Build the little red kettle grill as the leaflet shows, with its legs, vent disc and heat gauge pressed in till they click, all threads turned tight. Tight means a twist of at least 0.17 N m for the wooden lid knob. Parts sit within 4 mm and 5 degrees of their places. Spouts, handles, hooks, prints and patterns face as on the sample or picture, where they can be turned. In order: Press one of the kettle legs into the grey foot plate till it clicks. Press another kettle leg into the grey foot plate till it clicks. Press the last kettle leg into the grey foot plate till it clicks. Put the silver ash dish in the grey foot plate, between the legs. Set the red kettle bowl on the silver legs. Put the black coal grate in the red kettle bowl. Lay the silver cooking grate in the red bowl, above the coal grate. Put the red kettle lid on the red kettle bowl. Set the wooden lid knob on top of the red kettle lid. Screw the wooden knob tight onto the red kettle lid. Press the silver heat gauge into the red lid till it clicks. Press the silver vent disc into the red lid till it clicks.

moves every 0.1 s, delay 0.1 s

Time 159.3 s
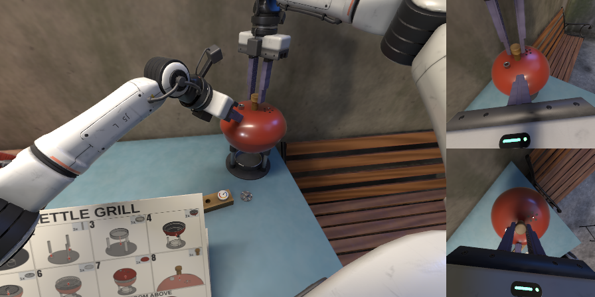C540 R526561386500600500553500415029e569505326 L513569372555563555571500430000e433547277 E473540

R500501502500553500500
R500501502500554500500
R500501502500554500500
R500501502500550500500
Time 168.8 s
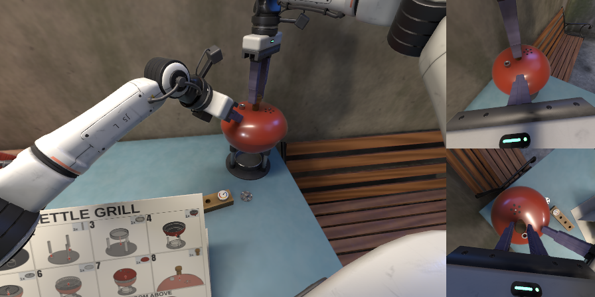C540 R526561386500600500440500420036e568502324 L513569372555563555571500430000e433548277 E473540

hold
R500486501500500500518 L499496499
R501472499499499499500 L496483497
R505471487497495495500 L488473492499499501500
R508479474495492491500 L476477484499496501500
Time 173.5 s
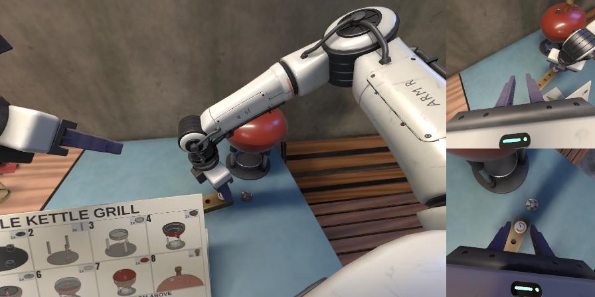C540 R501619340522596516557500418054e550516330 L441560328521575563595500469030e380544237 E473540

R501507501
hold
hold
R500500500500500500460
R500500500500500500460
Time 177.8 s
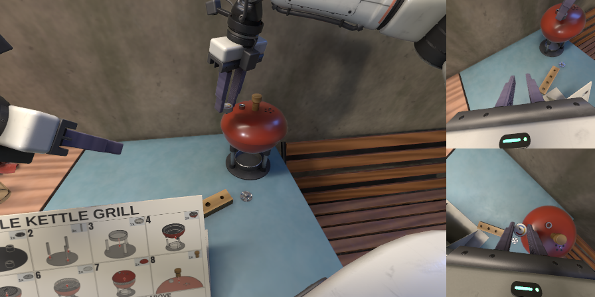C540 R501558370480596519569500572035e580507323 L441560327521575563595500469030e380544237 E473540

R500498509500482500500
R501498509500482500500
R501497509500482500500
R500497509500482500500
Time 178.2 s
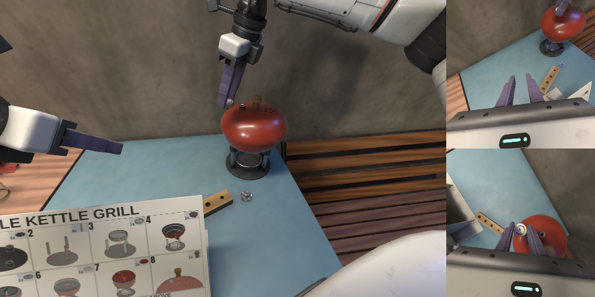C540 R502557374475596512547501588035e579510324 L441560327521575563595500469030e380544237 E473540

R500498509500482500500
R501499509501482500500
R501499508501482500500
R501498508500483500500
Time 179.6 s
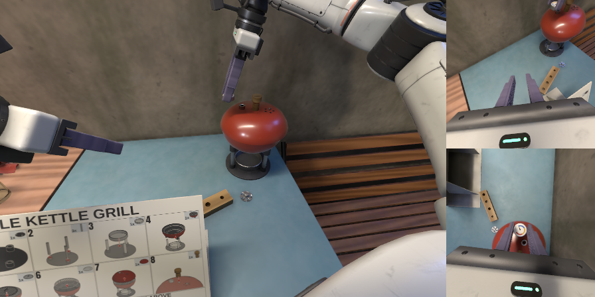C540 R502557381472596499497500600035e570513328 L441560327521575563595500469030e380544237 E473540

R521504511499500499500
R524505513
R521506511
R514507508
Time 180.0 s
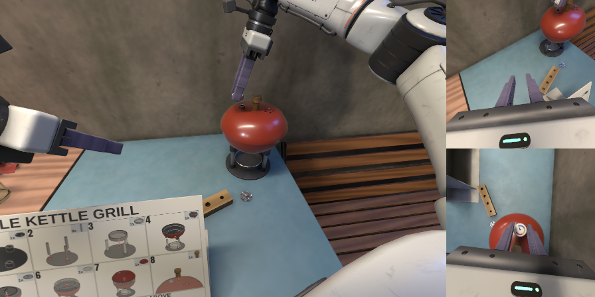C540 R511558386473596498497501600035e571514328 L441560327521575563595500469030e380544237 E473540

R508508504
R503509502e505501498
R500510500
R499510500
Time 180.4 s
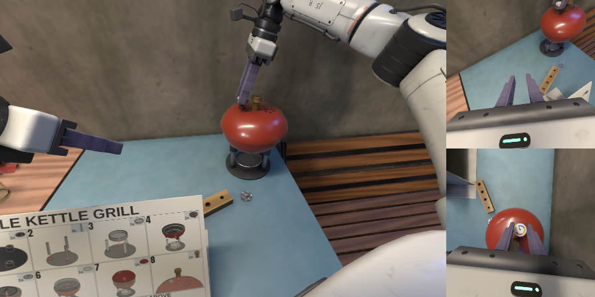C540 R514562387473596499497501600035e573516328 L441560327521575563595500469030e380544237 E473540

R500513500
R500514500
hold
hold
R499509500
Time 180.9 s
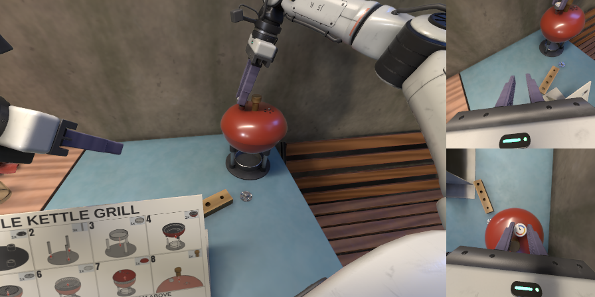C540 R514562388472596500497499600035e574516329 L441560328521574564595500469030e380544238 E473540

R499504500
R499500499
R498497498
R498496498
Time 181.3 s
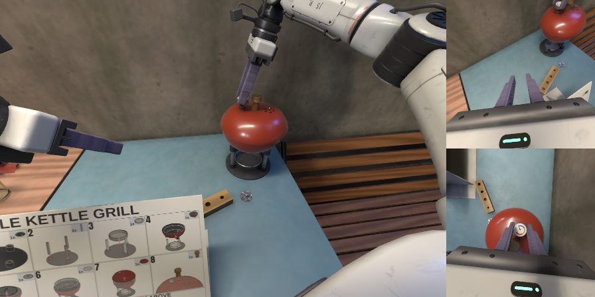C540 R514562387473596499497501600035e573515328 L441560327521575563595500469030e380544237 E473540

hold
hold
hold
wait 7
R500504500
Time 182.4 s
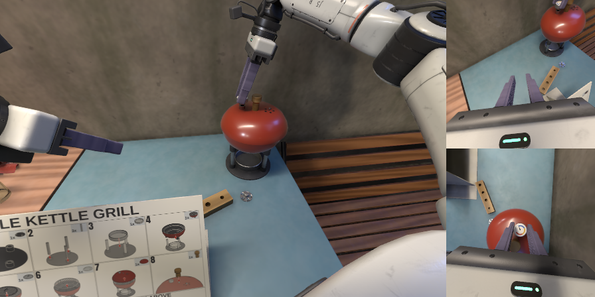C540 R513561387473596499497501600035e573515328 L441560327521575563595500469030e380544237 E473540

R500508500
R500509500
R500509500
R499506501
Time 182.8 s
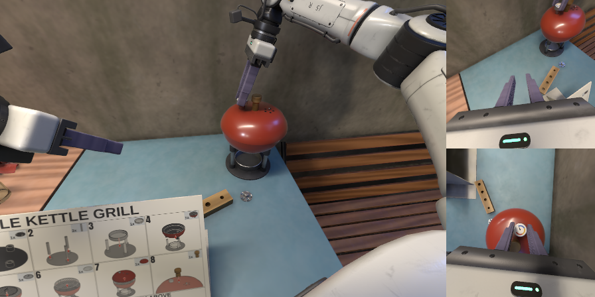C540 R513563387473596499497501600035e574516328 L441560328521575563595500469030e380544237 E473540

hold
hold
hold
R500507500
R500511500
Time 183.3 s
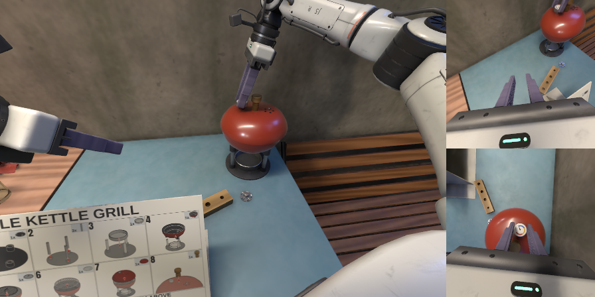C540 R513564387473596499497501600035e574517328 L441560328521575563595500469030e380544237 E473540

R500516500
R499520500
R499524500
R499527500
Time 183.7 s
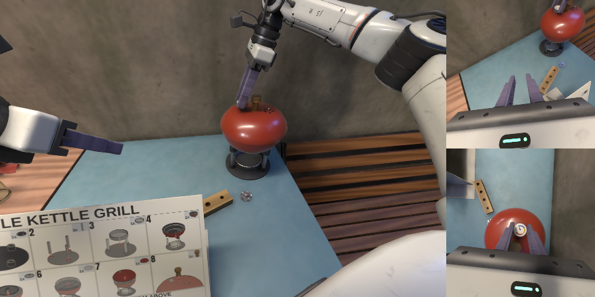C540 R513565387472596500498499600035e575517329 L441560328521574564595500469030e380544238 E473540

R499528500
hold
hold
R500520500
R499512500
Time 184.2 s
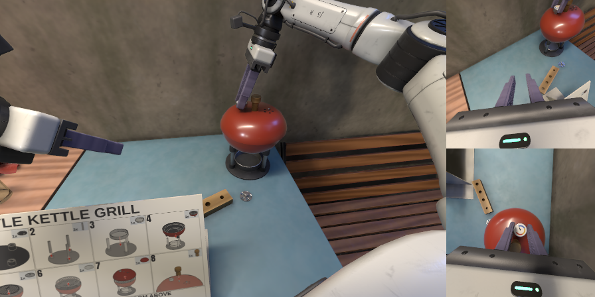C539 R513565388472596501498498600035e576518329 L441560328521574564595500469030e380545238 E473540

R499504500
R499497500
R500495500
hold
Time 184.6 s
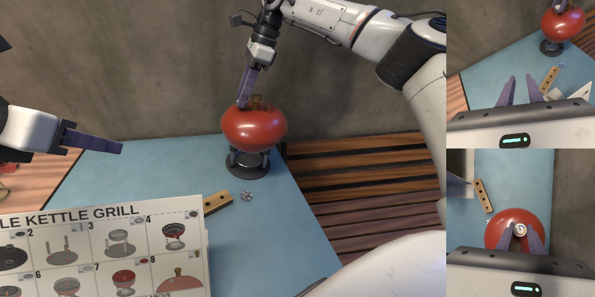C540 R513564387473596499497500600035e574517328 L441560327521575563595500469030e380544237 E473540

hold
hold
hold
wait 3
R499498499500499499500
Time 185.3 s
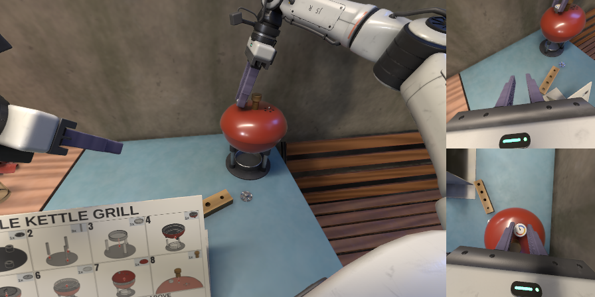C540 R513564387473596499497501600035e574517328 L441560327521575563595500469030e380544237 E473540

R498499498500497499500
R498501498
R500502499500500500510
R500502499499500500509
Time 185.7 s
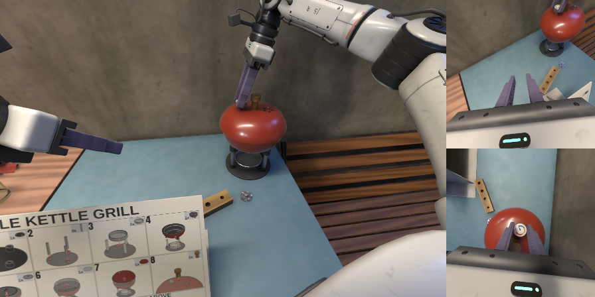C540 R513565387473596499495499600035e574517328 L441560327521575563595500469030e380544237 E473540

hold
hold
hold
hold
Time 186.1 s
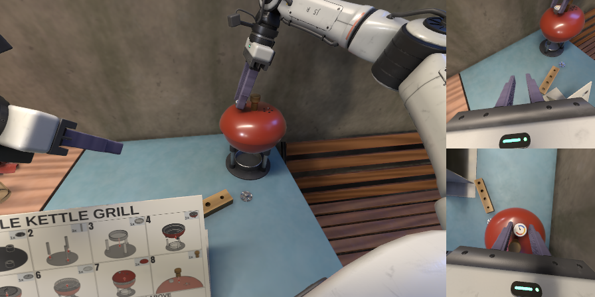C540 R513565387473596498495500600044e574517329 L441560327521575563595500469030e380544237 E473540

hold
hold
R502487500
R504472499
R504463491501502502500
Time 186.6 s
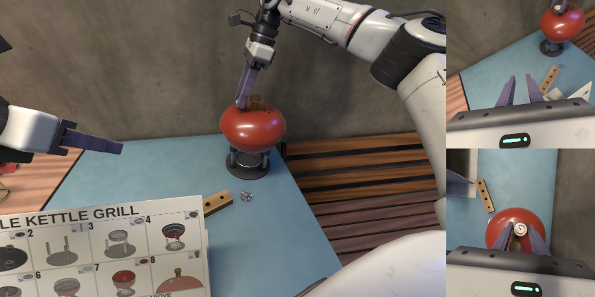C540 R513561387473596498495501600044e572515328 L441560327521575563595500469030e380544237 E473540

R504464482501504504500e520485489
R507477473501507507500
R508493465501509509500
R509507460501509509500
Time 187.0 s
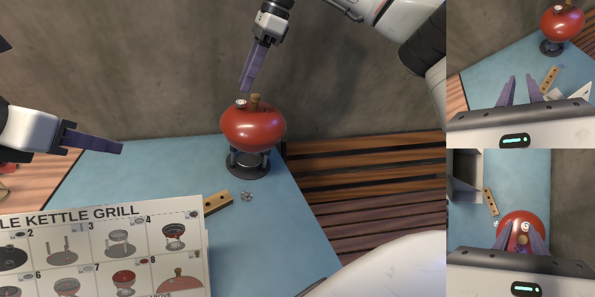C540 R516548377466594502503499600044e588513322 L441560328521575563595500469030e381544237 E473540

R508518459501509509500
R507525459500510510500
R508527459500510510500
R508530462500509509500
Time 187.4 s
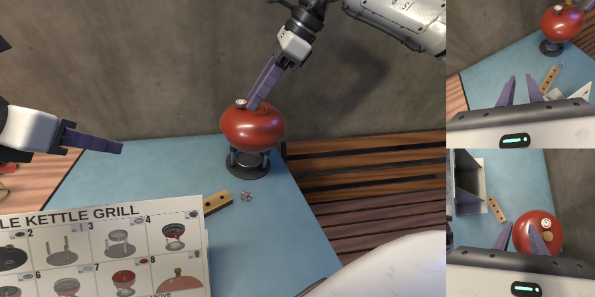C540 R519557359454588510518498598044e611525310 L441560327521575563595500469030e380544237 E473540

R507533465500508509500
R506538472500506507500
R504543479500504505500
R502547487500502503500
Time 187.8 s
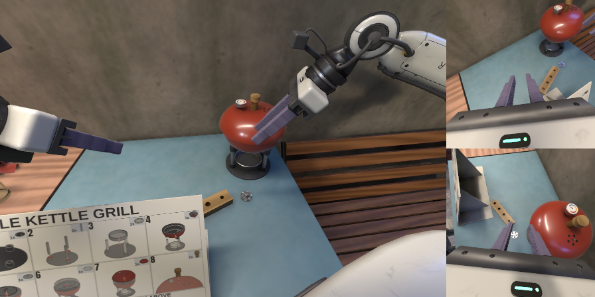C540 R522572345445582518530499596044e623537296 L441560327521575563595500469030e380544237 E473540

R501550494500501501500
R501551498
R501550499
R501548499
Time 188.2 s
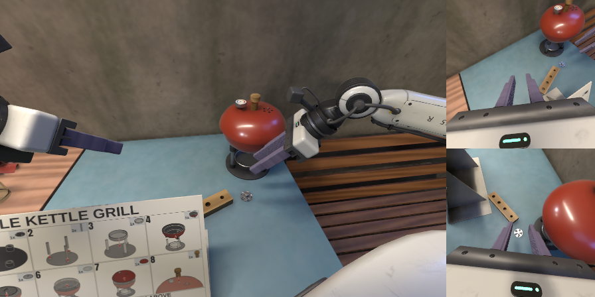C540 R523594343444581518531500595044e625540292 L441560327521575563595500469030e380544237 E473540

R500547500
R500539500
R500528500
R501516500
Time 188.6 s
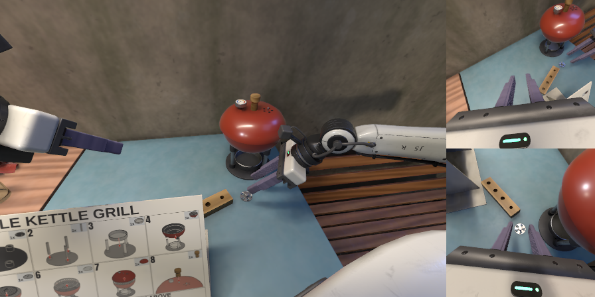C540 R522611343444581518531500595044e624540294 L441560327521575563595500469030e380544237 E473540

hold
hold
hold
hold
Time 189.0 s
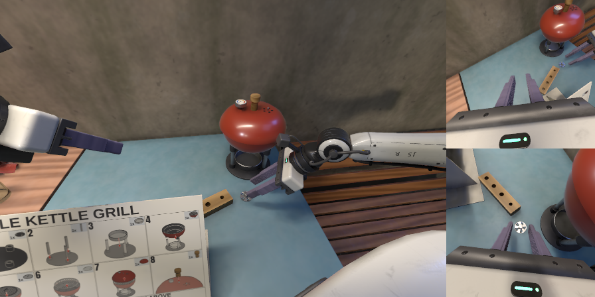C540 R523615343444581518531500595044e623540295 L441560327521575563595500469030e380544237 E473540

hold
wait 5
R496509502500501500481
R492517504
R491518504
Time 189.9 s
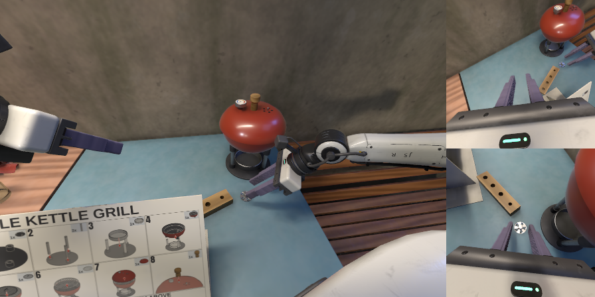C540 R521619343444581519532500595037e622540298 L441560327521575563595500469030e380544237 E473540

R493515504500501501500
R494514502
R495512502
R497507501
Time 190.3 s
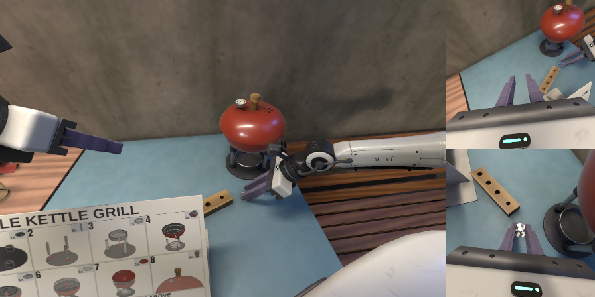C540 R518626345444581519533500595025e618541303 L441560327521575563595500469030e380544237 E473540

R499502501
hold
R500500500500500499475
hold
hold
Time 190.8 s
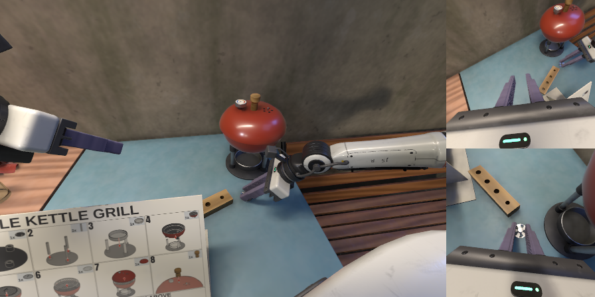C540 R518626345445581519533500595021e618541304 L441560327521575563595500469030e380544237 E473540

hold
hold
hold
R500484497
R500468495
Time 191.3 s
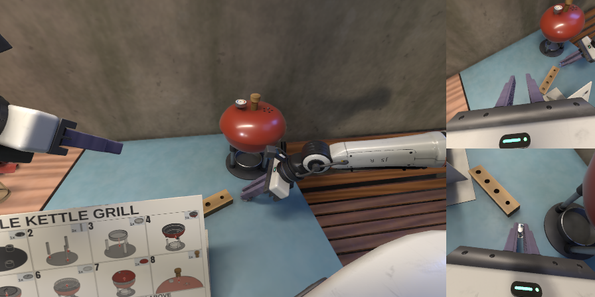C540 R518625344445581519533500595013e618541303 L441560327521575563595500469030e380544237 E473540

R500460494
R499456495
R500451499
R502447503
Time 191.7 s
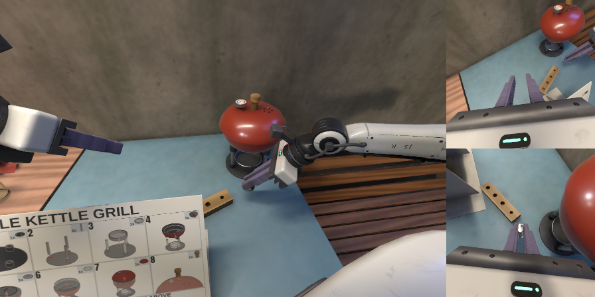C540 R518604343445581519533500594013e622539297 L441560327521575563595500469030e380544237 E473540

R503446505500501501500
R503446506
R503447507500501500500
R504448509500501499500
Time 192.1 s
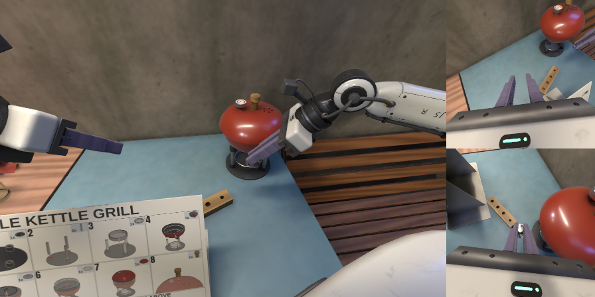C540 R519579345444581520534500594013e622537297 L441560327521575563595500469030e380544237 E473540

R509451517500503500500
R514456526499505500500
R519467535499506500500
R521478540500507500500e494492506
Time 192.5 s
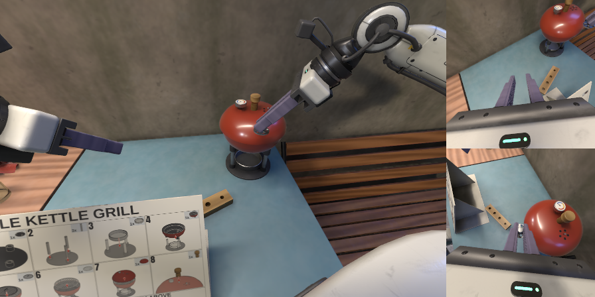C540 R524561354446581522539501592013e620535300 L441560327521575563595500469030e380544237 E473540

R519490536501507500500e497493503
R515498528501505500500
R508502515501503499500
hold
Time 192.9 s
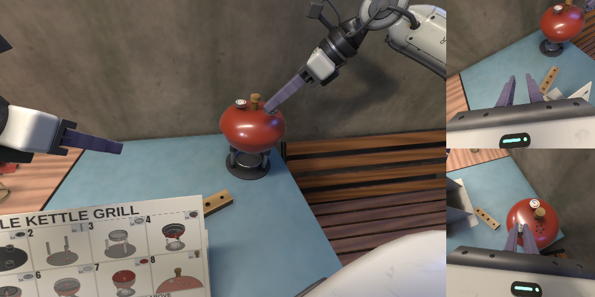C540 R532558368448581527547501588013e618532303 L441560327521575563595500469030e380544237 E473540

R500500500
hold
hold
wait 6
R502501513
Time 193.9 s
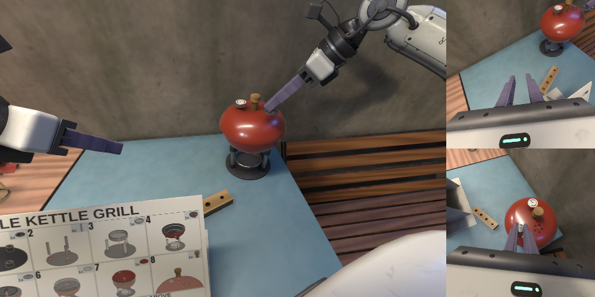C540 R532558368448581527547500588013e618532303 L441560327521575563595500469030e380544237 E473540

R503502527
R504503533
R504504531500500501500
R503505523
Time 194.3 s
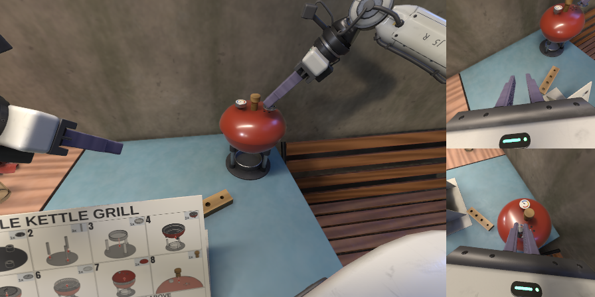C540 R533559377448581527547501588013e615530307 L441560327521575563595500469030e380544237 E473540

R502507514501500500500
R501509507
R500510502
R500512500
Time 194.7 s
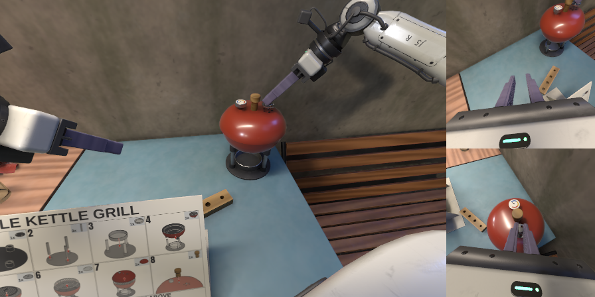C540 R534562385448581527546500589013e612530309 L441560327521575563595500469030e380544237 E473540

R500511500
R500508500
hold
hold
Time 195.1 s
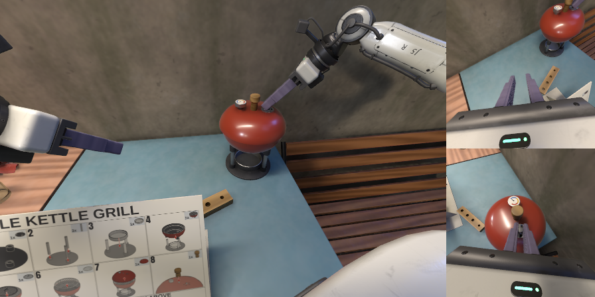C540 R534565385447580528546500589013e613531309 L441560328521575563595500469030e380544237 E473540

R500507499
R500511499
R500516499
R500520500
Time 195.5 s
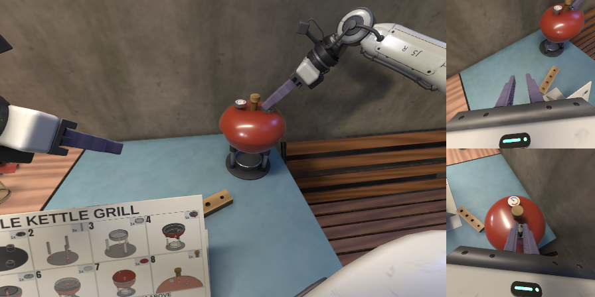C540 R534566385447580529547499588013e614532308 L441560328521574563595500469030e380544238 E473540

R500524500
R500528500
R500529500
hold
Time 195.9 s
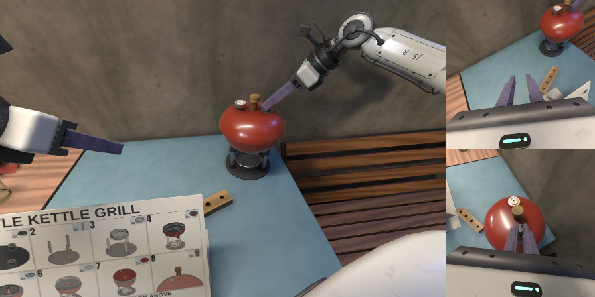C539 R534566386445578530547499588013e614533308 L441560328521574564595500469030e380545238 E473540

hold
R500521500
R500512500
R500504500
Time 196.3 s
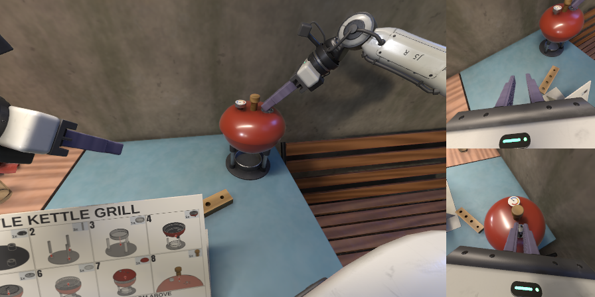C540 R534566385446579529546499589013e614532308 L441560328521574563595500469030e380544238 E473540

R500497500
R500496500
hold
hold
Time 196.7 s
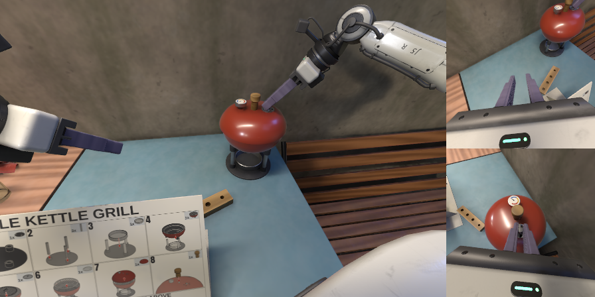C540 R534565385448581527546500589013e613531309 L441560327521575563595500469030e380544237 E473540

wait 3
R500497499
hold
hold
R500500499
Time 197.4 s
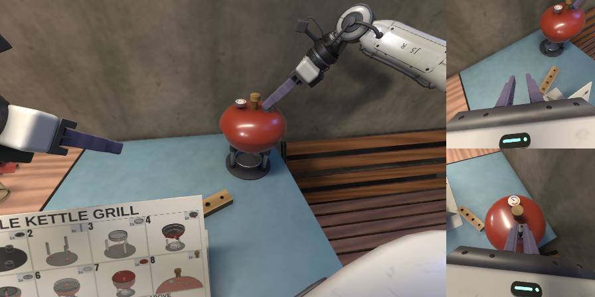C540 R534565385448581527546500589013e613531309 L441560327521575563595500469030e380544237 E473540

R501502498500501501510
R501502498500501501508
hold
hold
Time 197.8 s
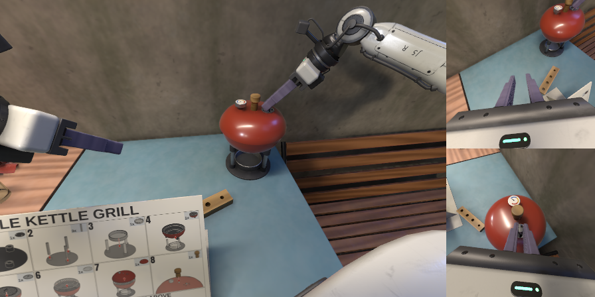C540 R534566384448581528547500588013e613532308 L441560327521575563595500469030e380544237 E473540

hold
hold
hold
R500501500
hold
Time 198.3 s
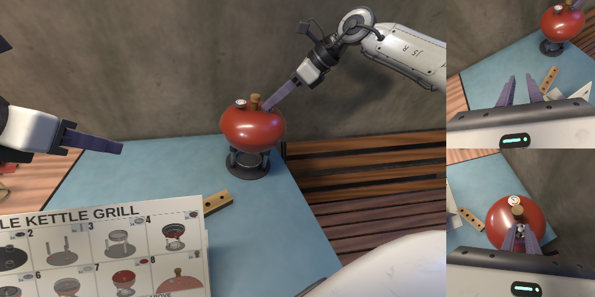C540 R534566384448581528547501588021e613532308 L441560327521575563595500469030e380544237 E473540

hold
R503487499
R508474496500500500540
R518469490500500500540
R529471484500500500540
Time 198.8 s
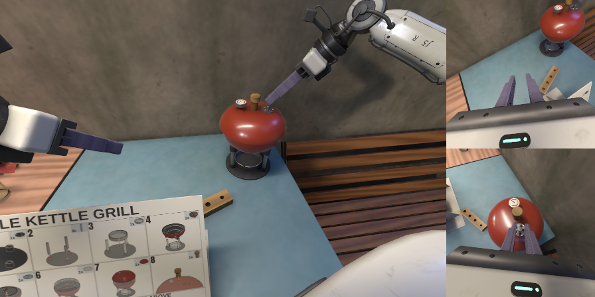C540 R538557382448581528547500588034e615531307 L441560327521575563595500469030e381544237 E473540

R534473482500500500536
R534475482
R527479485
R519486489
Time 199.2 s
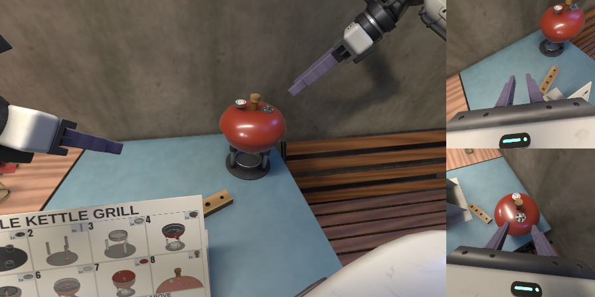C540 R552546375448580528547500588070e619532301 L441560328521575563595500469030e380544237 E473540

R510493495
hold
hold
hold
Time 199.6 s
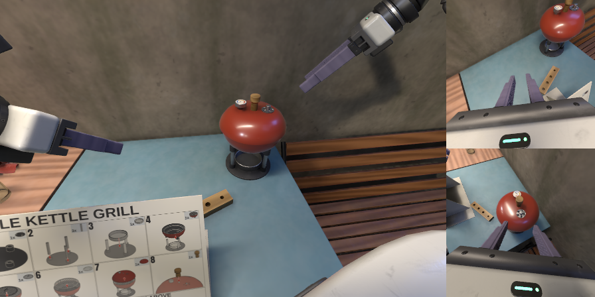C540 R555544373448581528547500588070e620532300 L441560327521575563595500469030e380544237 E473540

hold
hold
hold
hold
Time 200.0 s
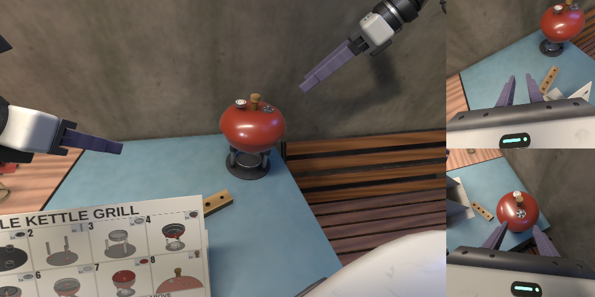C540 R555544373448581528547500588070e620532300 L441560327521575563595500469030e380544237 E473540

hold
hold
hold
hold
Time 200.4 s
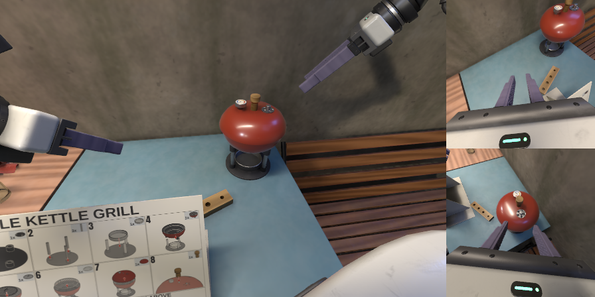C540 R555544373448581528547500588070e620532300 L441560327521575563595500469030e380544237 E473540

done
